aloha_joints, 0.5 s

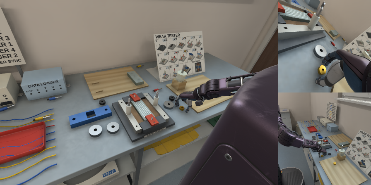R joints 61 74 -99 101 43 -24 44, 453 -323 15, 0 0 -100, 97 24 0, 45, tips 12 10 105, 20 67 106, 5 68 105, -8 35 50, -18 34 45. Torso joints 713. Base. Camera 82 148 514, 69 -39 -61, -44 -90 7
[1.065, 1.287, -1.721, 1.763, 0.745, -0.412, 0.761, 0.56, 0.012, 0.010, 0.105, 0.020, 0.067, 0.106, 0.005, 0.068, 0.105, -0.008, 0.035, 0.050, -0.018, 0.034, 0.045, 0.713, 0.000, 0.000, 0.000]

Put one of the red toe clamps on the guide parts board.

[1.273, 1.327, -1.843, 1.804, 1.242, -0.400, 0.150, 0.61, 0.013, 0.009, 0.105, 0.020, 0.070, 0.106, 0.005, 0.071, 0.105, -0.008, 0.033, 0.055, -0.018, 0.033, 0.049, 0.713, 0.000, 0.000, 0.000]
